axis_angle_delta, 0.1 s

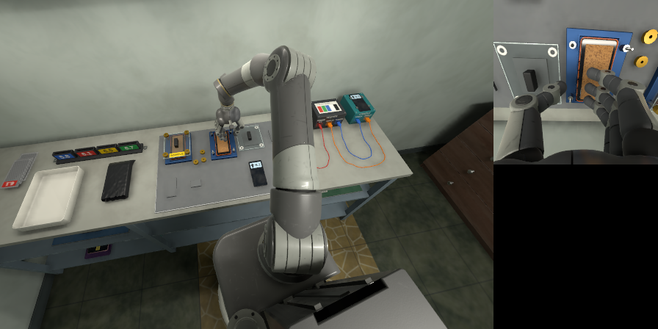R 697 -45 90, 0 2 -100, 21 98 2, 32, tips 0 -29 176, 30 27 178, 0 27 178, -30 28 178. Camera 5 131 895, 50 -20 -84, -36 -93 0

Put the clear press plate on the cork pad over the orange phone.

position: -0.4 -4.8 -0.1; rotation: 0.00 0.01 1.00 0.3; gripper: 2.5; thumb: 0.0 0.6 -0.2; index: 0.0 -0.3 0.0; middle: 0.0 -0.3 0.0; ring: 0.0 -0.3 0.0
